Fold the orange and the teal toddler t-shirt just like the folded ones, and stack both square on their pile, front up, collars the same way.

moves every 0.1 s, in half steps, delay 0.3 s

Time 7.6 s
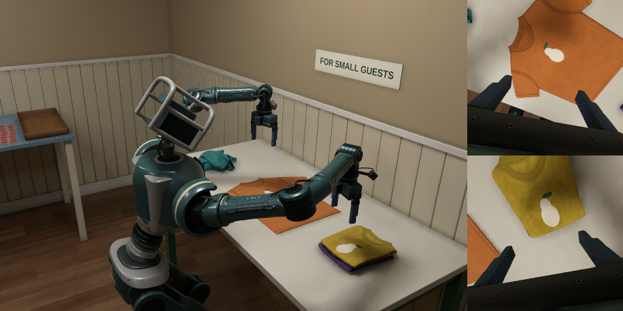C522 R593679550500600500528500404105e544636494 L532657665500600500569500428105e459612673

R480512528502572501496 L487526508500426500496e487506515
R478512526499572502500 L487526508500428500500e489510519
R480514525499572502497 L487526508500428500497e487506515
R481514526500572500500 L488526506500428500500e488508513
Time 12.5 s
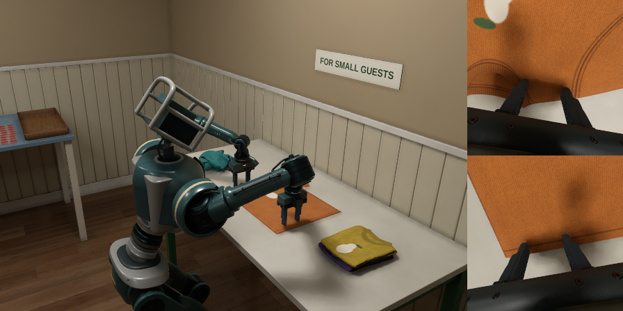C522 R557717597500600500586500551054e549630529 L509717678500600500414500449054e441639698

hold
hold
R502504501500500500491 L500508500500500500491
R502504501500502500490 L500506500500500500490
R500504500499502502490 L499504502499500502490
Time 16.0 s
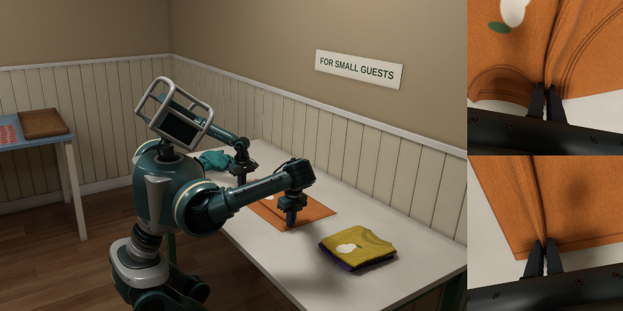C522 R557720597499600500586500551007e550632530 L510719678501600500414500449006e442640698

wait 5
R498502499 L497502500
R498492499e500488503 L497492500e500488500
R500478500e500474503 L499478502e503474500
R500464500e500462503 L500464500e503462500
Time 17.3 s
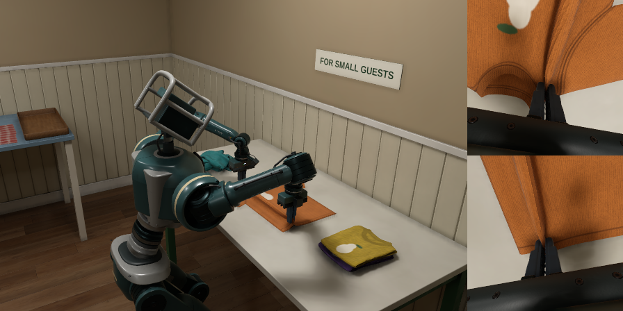C522 R557715597499600500586500551004e550627530 L509714678500600499414500449004e442635698

R500462500e500462500 L500464500e500462500
R501462498e500462500 L500462500e500462500
R500462500e500462500 L500462500e500462500
R500462500e502462501 L500462500e500462500
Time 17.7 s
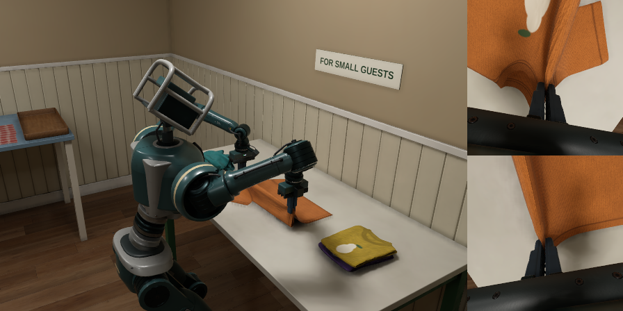C522 R557705597499600500586500551004e549617529 L509704678500600500414500449004e441625698

R500460500e502458501 L500460500e500460500
R500460500e502458501 L500460500e500458500
R500458500e500458500 L500456500e500456500
R500458500e500458500 L500458500e500458500
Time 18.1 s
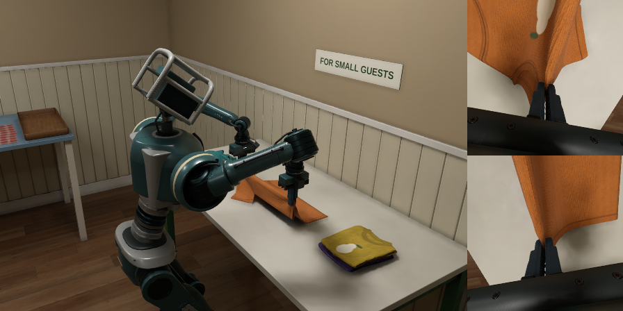C522 R557695597499600500586500551004e549609529 L510694678500600499414500449004e441617698

R500462500e500460503 L500464500e500460500
R500474500e502466504 L500474500e503464500
R500488500e502480504 L500486500
Re500494503
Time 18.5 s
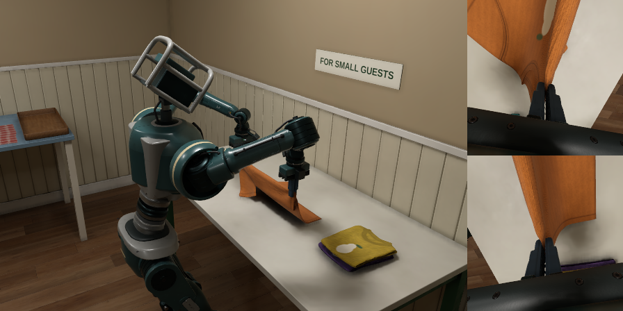C522 R557685597499600500586500551004e550599529 L509685678500600499414500449004e441607698

hold
hold
hold
hold
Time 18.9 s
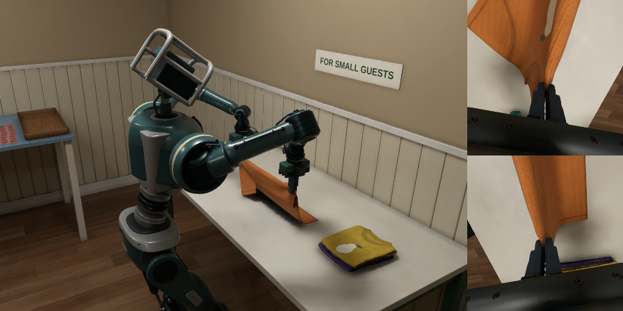C522 R557683597499600500586500551004e550594530 L509682678500600499414499449004e442602698

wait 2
R495484496 L496484499
R490468493 L489468495
R484452488498500499500 L483452490
R479442485 L479444488
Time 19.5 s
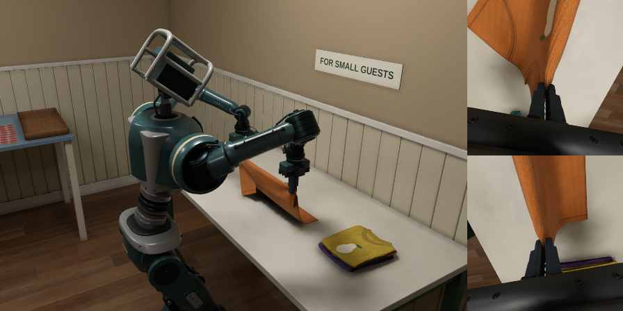C522 R557683597499600500586500551004e550594530 L510682678500600499414500449004e442602698

R478440486 L477442488502500501500
R476444485 L475444487
R473446483 L473444486
R471448482 L472446485
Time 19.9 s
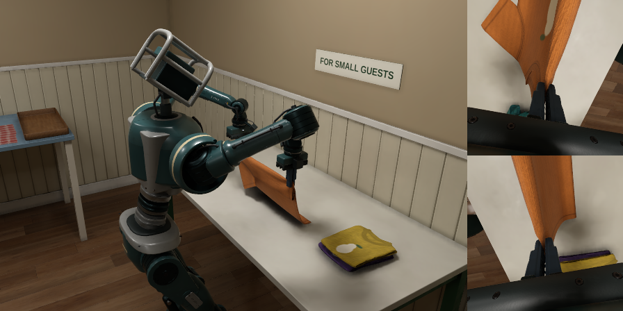C522 R554673595500600500586500551004e547589526 L506673676500600500414500449004e437599698

R471450482 L468450482500500500500
R470452481 L468452482
R468454479 L467454481
R465456480 L465456480
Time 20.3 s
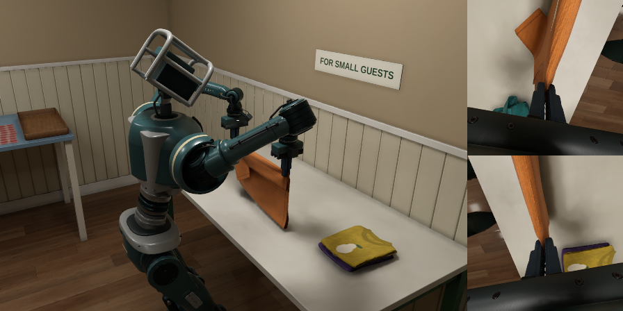C522 R548661591500600500586500551004e544584519 L500660672500600500414500449004e431595698

R464458479 L464458479
R460460476498500499500 L462460478e470486493
R459462475 L460460476e467486494
R457462474 L457460474
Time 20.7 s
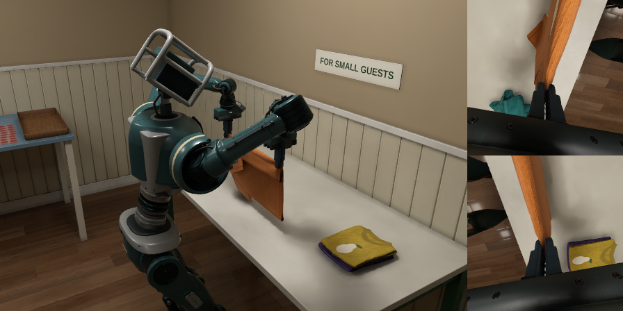C522 R541651587500600500586500551004e540579513 L493650668500600501414501449004e424593697

R455462473 L455462473
R454464472 L453466473
R452468470 L451468472
R452470470e475486472 L451468472
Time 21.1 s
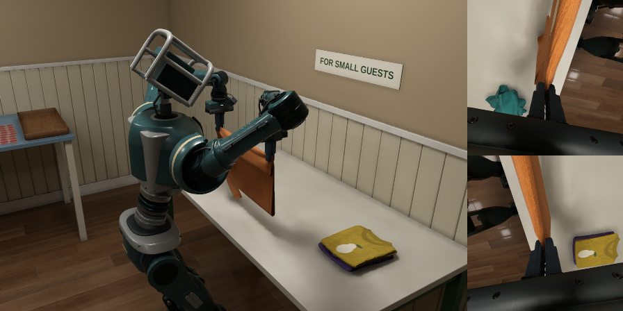C522 R532642581501600500586500551004e536576507 L484641663500600501414501449004e417590696

R459476475e476488478 L459474475
R468484482 L470484481
R484492491 L484492491
hold
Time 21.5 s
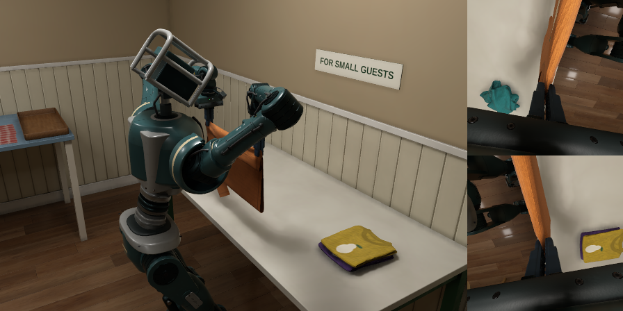C522 R521635575501600500586499551004e531573501 L473634657500600501414501449004e410590695

hold
hold
hold
hold
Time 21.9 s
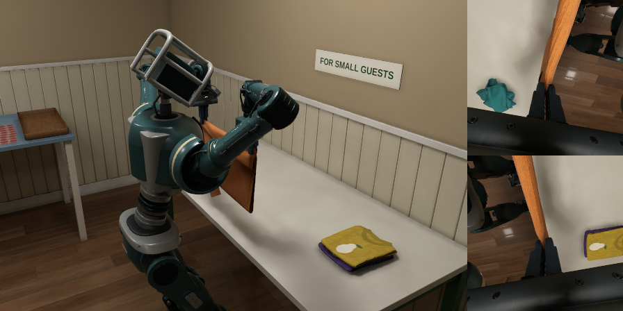C522 R517633573500600500586500551004e528572499 L469632654500600501414500449004e408590695

hold
hold
hold
hold
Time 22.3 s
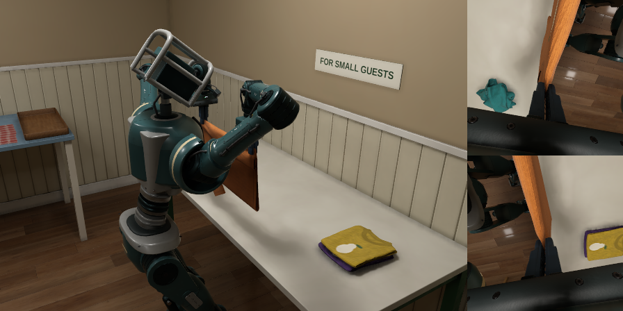C522 R517633573500600500586500551004e528572499 L469632654500600501414500449004e408590695

hold
hold
hold
hold
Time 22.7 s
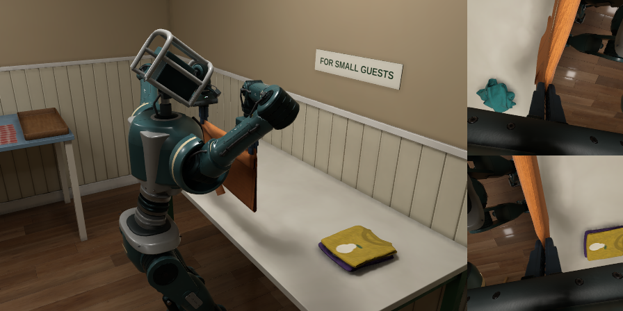C522 R517633573500600500586500551004e528572499 L469632654500600501414500449004e408590695

hold
hold
hold
hold
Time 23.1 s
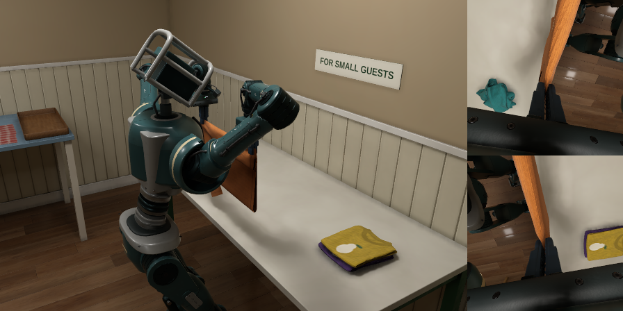C522 R517633573500600500586500551004e528572499 L469632654500600501414500449004e408590695

hold
hold
hold
hold
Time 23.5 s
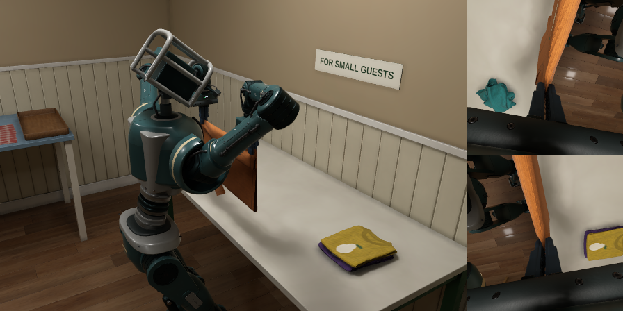C522 R517633573500600500586500551004e528572499 L469632654500600501414500449004e408590695

hold
hold
hold
hold
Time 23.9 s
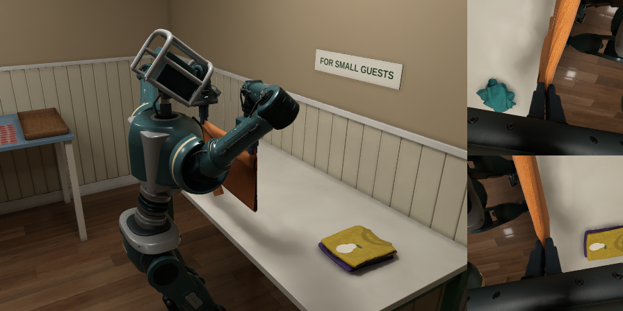C522 R517633573500600500586500551004e528572499 L469632654500600501414500449004e408590695

hold
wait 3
R509510504 L508510506
R521524512 L521524512
R532536518 L532536518
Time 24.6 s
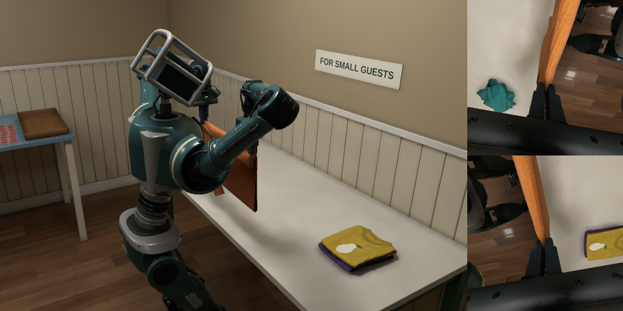C522 R517633573500600500586500551004e528572499 L469632654500600501414500449004e408590695

R538544522 L538544522
R541546525 L541548525e523504506
R541546525 L541548525e524502505
R541546525 L541548525
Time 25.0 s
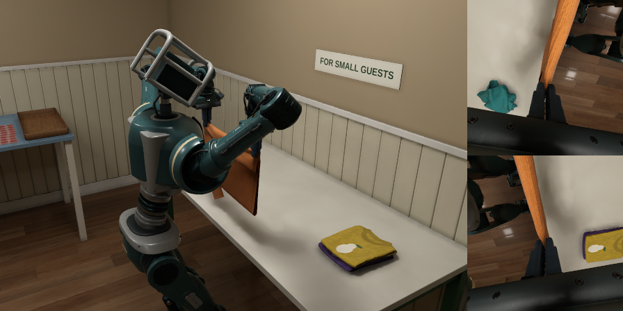C522 R520636575500600500586500551004e531573501 L472635656500600501414500449004e410591696

R542548523 L541548525
R542548523 L541546525
R540546524 L540546524
R540546524 L540546524
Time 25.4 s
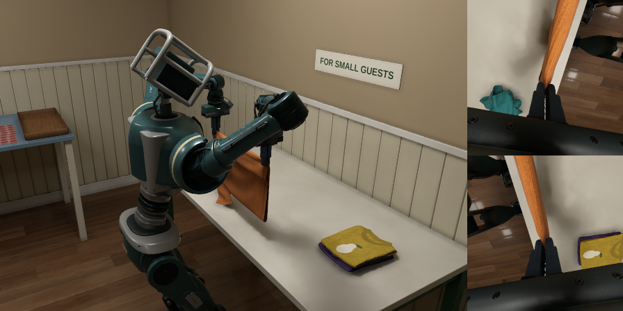C522 R530648580500600499586500551004e536576508 L482647662499600500414500449004e416592697

R541546525 L540548526
R541546525 L541548525
R541544525 L540546524
R541546525 L540546524e536508499
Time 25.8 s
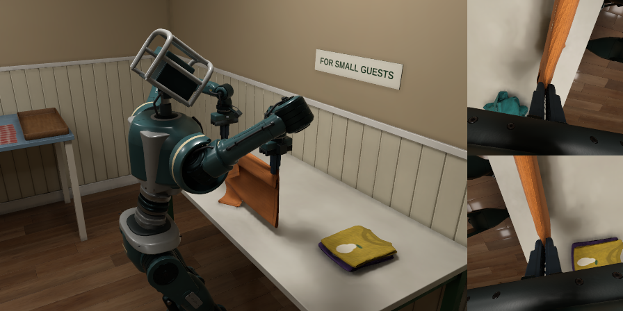C522 R539658586500600499586500551004e541581514 L491657667500600500414500449004e424595698

R541546522 L540546524e537508497
R541546522 L541546525
R541546525 L541546525
R541546525 L541546525501502498500
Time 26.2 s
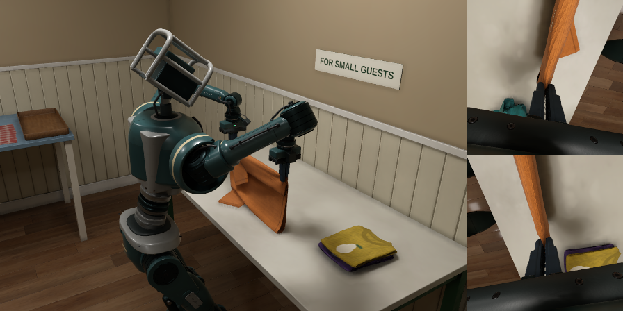C522 R548669591500600499586500551004e546587522 L500668673500600500414500449004e432597698

R541548525 L540548524
R541548525 L540548524
R542546523 L541546525
R541546525503500500500 L541546525
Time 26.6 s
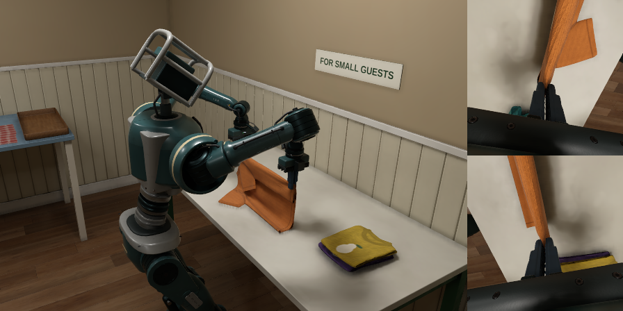C522 R557679596500600499586500551004e549593529 L510678678500600500414500450004e441601698

R540546524 L540546524
R540546524e510552527 L540546524
R542548523 L541548525
R542550523 L541548525
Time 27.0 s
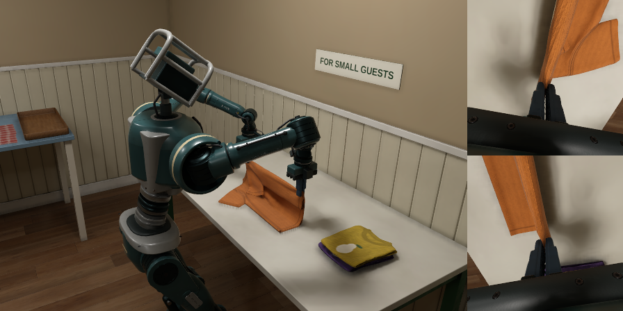C522 R567690602500600500586500551004e552602536 L519689683500600500414500450004e450607696

R541546525 L540546524
R541546525 L540546524
R541548525 L540548524
R540548524 L540548524
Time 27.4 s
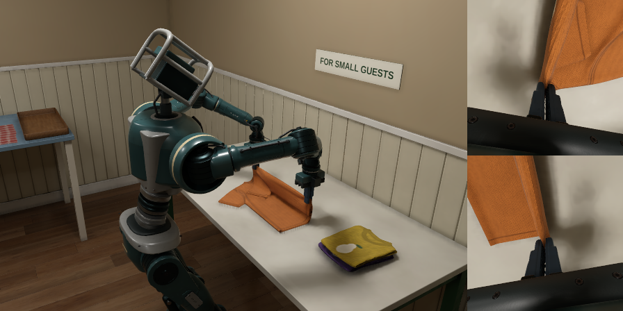C522 R576700607500600500586500551004e553613543 L528699689500600500414500450004e459615693

R540546524 L540546524
R534538517 L532538521
R525530513 L524528515
R514514508 L514514508
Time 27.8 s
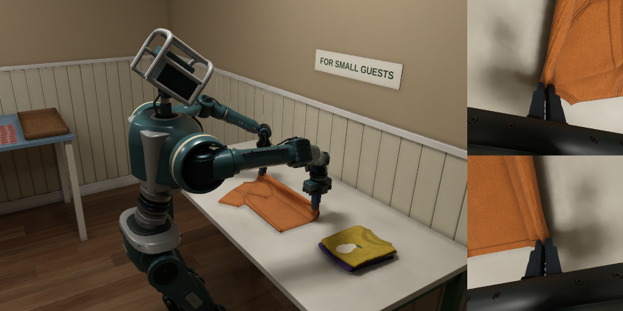C522 R584711612500600500586500551004e551625552 L536710694500600500414500450004e468625688

R506504502
hold
R500500500
L499500502
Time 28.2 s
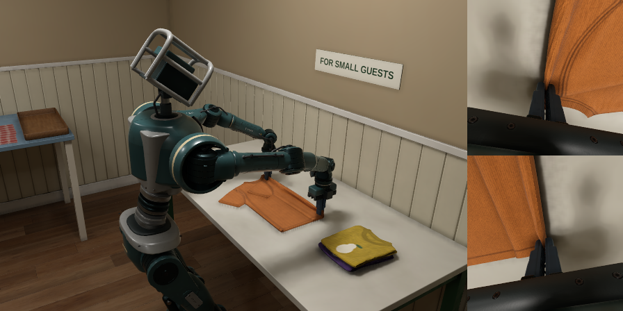C522 R590717616500600500586500551004e547634560 L542716697500600500414500449004e474632682

hold
R500500500500502500511 L500500500500500500510
hold
R500500500 L500500500
hold
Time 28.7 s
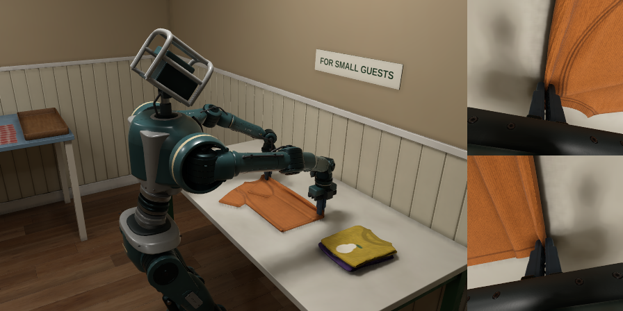C522 R590717615501600500586500551004e547634560 L542716697500600500414501449004e474632682

hold
hold
hold
hold
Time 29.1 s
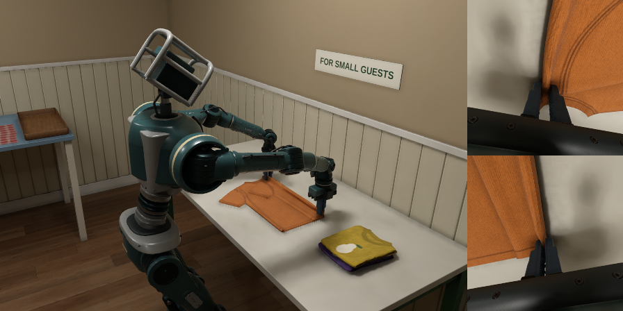C522 R590717615500600500586500551004e547634560 L542716697500600500414501449014e474632682

R500500500500500500515 L500500500500500500515
hold
hold
hold
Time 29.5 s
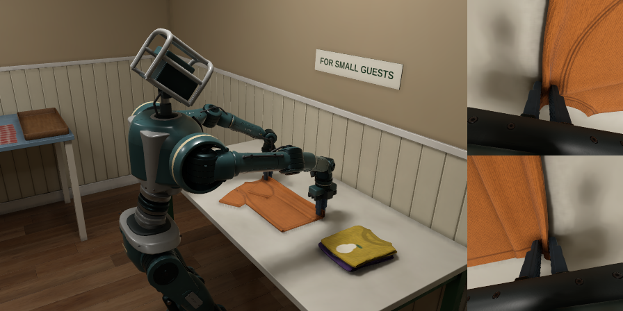C522 R590717615501600500586500551019e547634560 L542716697500600500414501450015e474632682

R500500500500500500514 L500500500500500500515
hold
hold
hold
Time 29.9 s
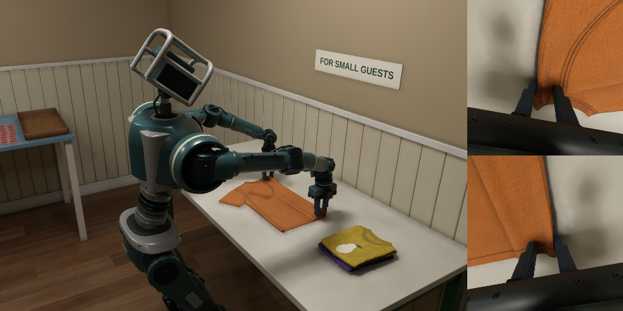C522 R590717615501600500586500551034e547634560 L542716697500600500414501450034e474632682

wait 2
R498480499 L500480500
R498460499500500500505 L498460499500500500504
R495442496 L495442496
R491438496 L491438496500500500503
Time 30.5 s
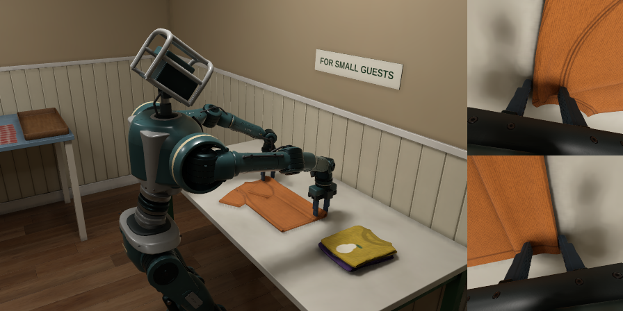C522 R590717615500600500586500551044e547634560 L542716697500600500414500450044e474632682

R489446495 L489448495
R486464492 L485466489
R481474489 L481476486
R478476486 L476478482
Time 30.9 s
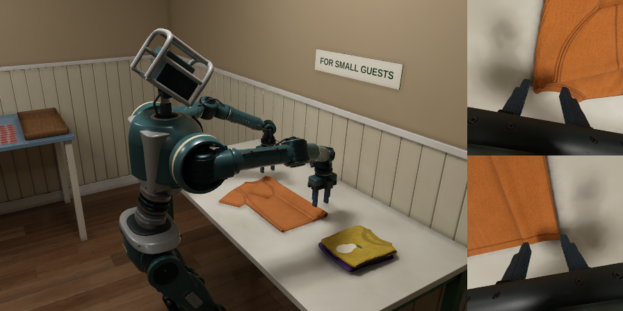C522 R589704615501600500586499550049e550625556 L541703697501600501414501450050e471624686

R474476484 L471478479e477470515
R470478483 L467480474e475468514
R465480480 L462482468
R462482478 L456484466
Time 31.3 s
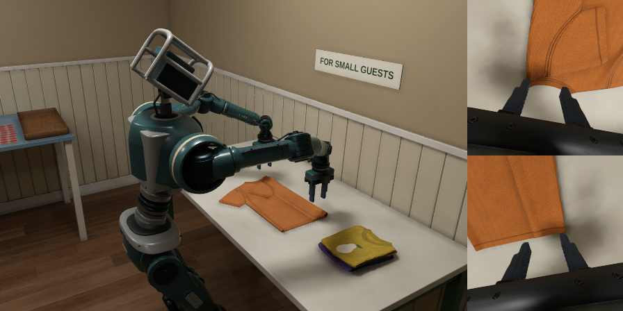C522 R584698612501600500586499550049e552618550 L536698693501600501414501450050e466618690

R457484474 L451484462
R453486473499498502500 L447486457
R449486471e498466469 L443488452
R446488469 L439490448
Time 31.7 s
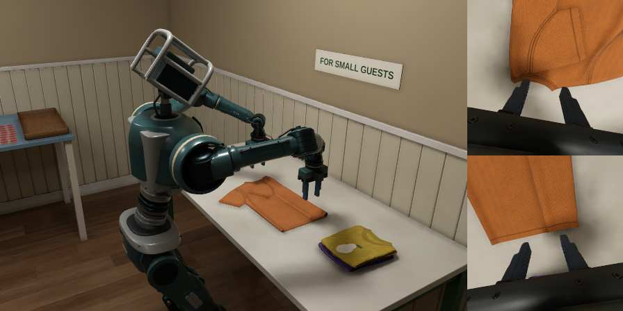C522 R576694608501600500586499550049e553611543 L527694686501600501414501450050e459612693

R441490465 L434492445
R440492464 L429494441
R435494460 L424494438e457504516
R434496462 L422496437
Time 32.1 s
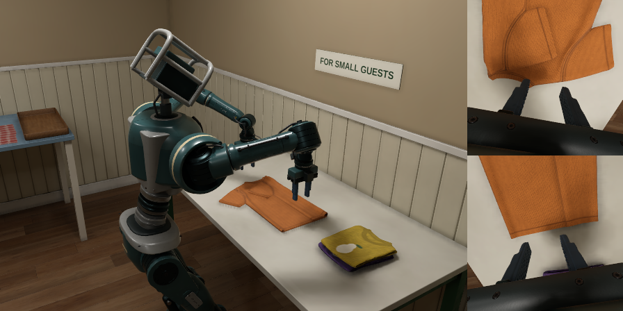C522 R565691601500600500586500551049e553604535 L514691675501600501414501450050e450607696

R442498468 L433498446
R454500474 L449498458
R476500485 L472500477
hold
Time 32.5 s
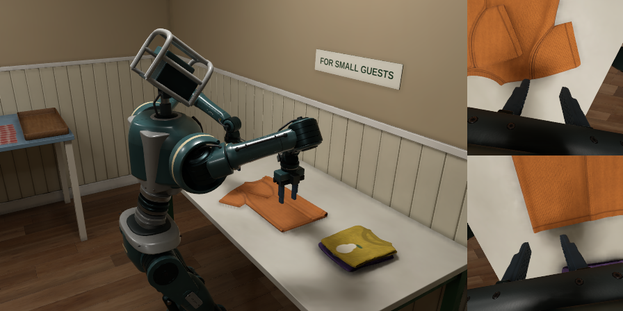C522 R552690594500600500586500551049e552599527 L499690663501600501414501450050e441606699

hold
hold
R503510502 L499510492499500502497
R505522504500500500496 L497520483500500500495
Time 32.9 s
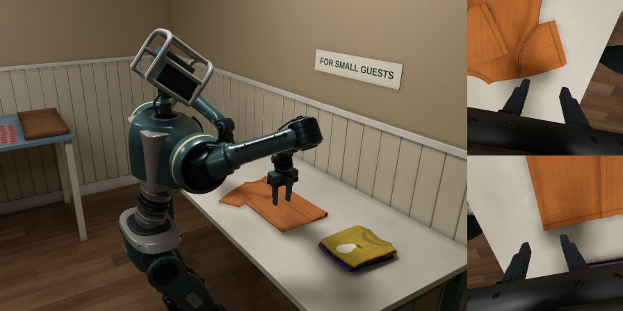C522 R546690590500600500586500551049e551598525 L492690657501600501414501450050e438606700

R508532503 L496532478500500500500e520520500
R510540503500500500497 L494538474500500500497e522534501
R509544504e509532511 L496542475e518546503
R509544504e511542505 L496542478e513552502
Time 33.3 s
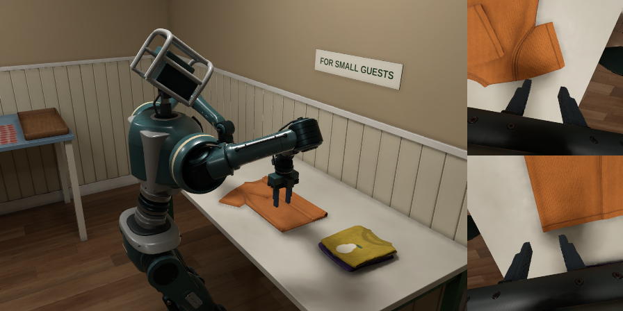C522 R547693590500600500586500551045e552599526 L492693655500600501414501450045e440607700

R508542503e509540504 L496542482e505564504
R506544502500500500495e508542503 L496544485500500500495e493580503
R503544502e507548500 L497544490e493574500
R503546502e507550497 L497546493e493558500
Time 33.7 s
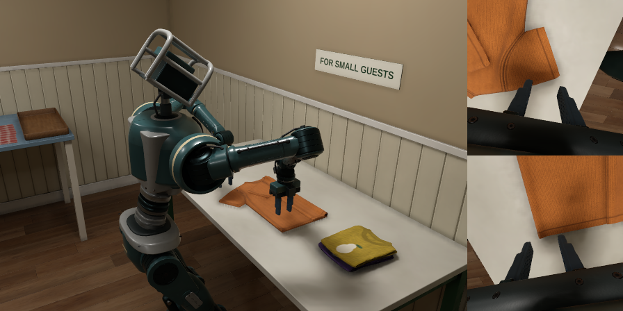C522 R549702591500600500586500551042e553606528 L491701650500600501414500450042e444616700

R502546501e504540501 L500546497
R501544498 L500544500
R500538500 L500536500
R500528500e502526501 L498528499
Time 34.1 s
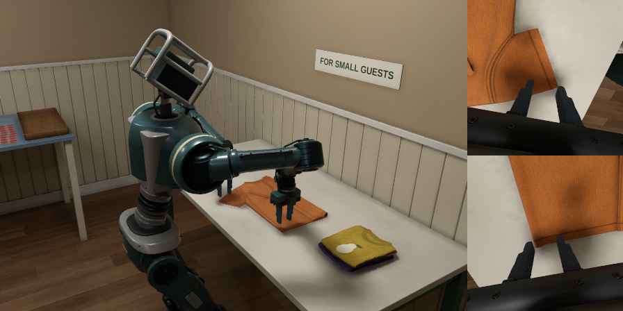C522 R550713592500600500586500551037e555616528 L490712648500600501414500449037e443632700

R500514500 L500516500
R500504500501502498500
hold
hold
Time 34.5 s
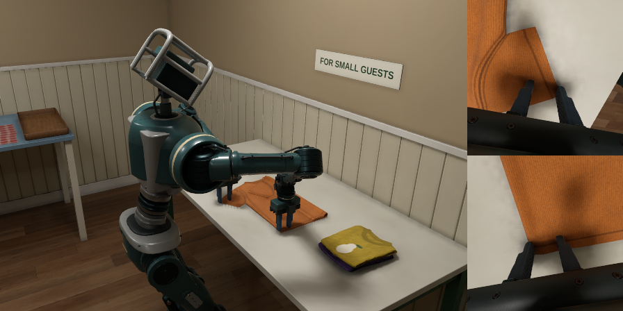C522 R550720591500600500586500551037e555623530 L490719648500600501414501450037e444636699

R500502500499500502490 L500506500500500500490
R500502500499500502490 L500506500500500500490
L500506500500500500495
R500502500500500500503 L499506502500500500503
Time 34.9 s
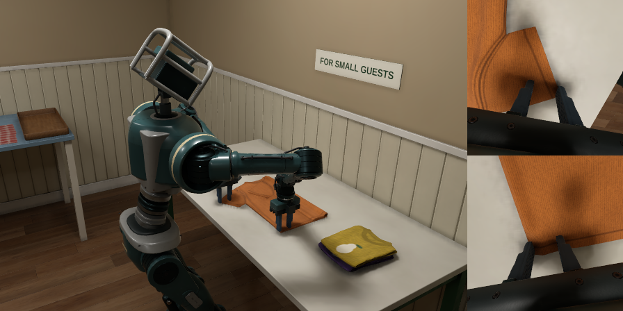C522 R550720591501600500586499551036e555623529 L490719648500600501414501450037e444636699

R500502500500500500496 L499506502500500500494
hold
hold
hold
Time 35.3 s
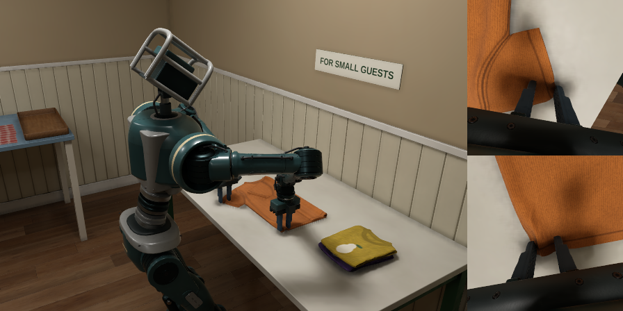C522 R550720592501600500586500551030e555623529 L490719648500600501414501450030e444636699

R500502500500500500493 L499506502500500500493
hold
hold
hold
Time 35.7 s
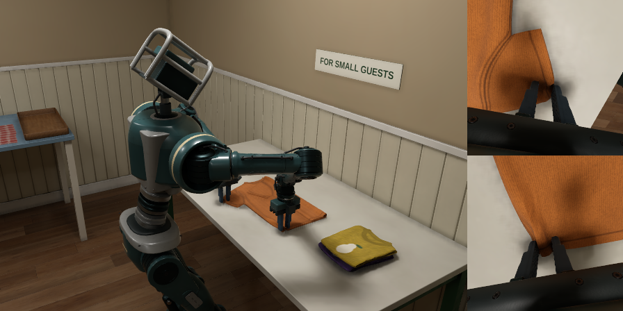C522 R550720592501600500586499551019e555623529 L490719648500600501414501450018e444636699

R498502499499500502494 L500506500499500502494
hold
hold
hold
R500502500500500500497 L497506500500500500497
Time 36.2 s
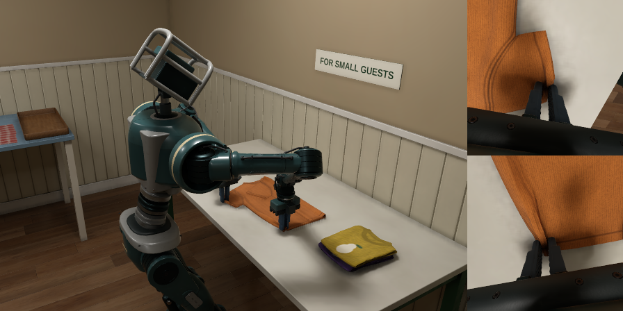C522 R550720592501600500586500551010e555623529 L490719648500600501414501450010e444636699

hold
hold
L499506502500500500495
hold
